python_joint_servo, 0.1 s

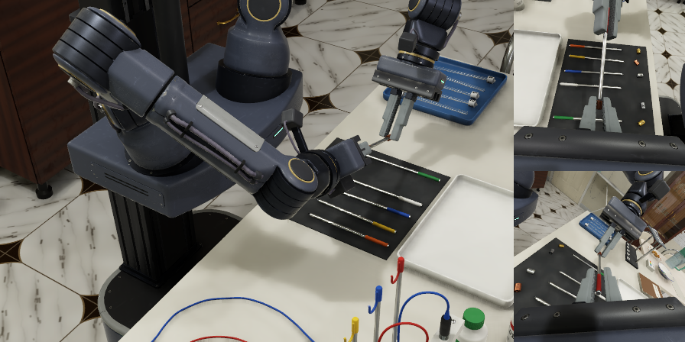R joints 35 34 28 99 37 67 -162, 459 -122 118, -1 94 -34, 74 24 63, 13. L joints 30 51 67 100 -38 51 -43, 459 -6 85, 0 -63 -78, -100 -1 0, 9. Torso joints 398. Camera 938 -1023 896, -47 62 -62, 82 57 -5
right.servo_j([0.618, 0.586, 0.494, 1.728, 0.645, 1.163, -2.832])
right.gripper.move(0.013)
left.servo_j([0.516, 0.894, 1.169, 1.753, -0.662, 0.882, -0.751])
left.gripper.move(0.009)
torso.move(0.398)

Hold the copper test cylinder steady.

right.servo_j([0.618, 0.585, 0.492, 1.728, 0.645, 1.166, -2.828])
right.gripper.move(0.000)
left.gripper.move(0.000)
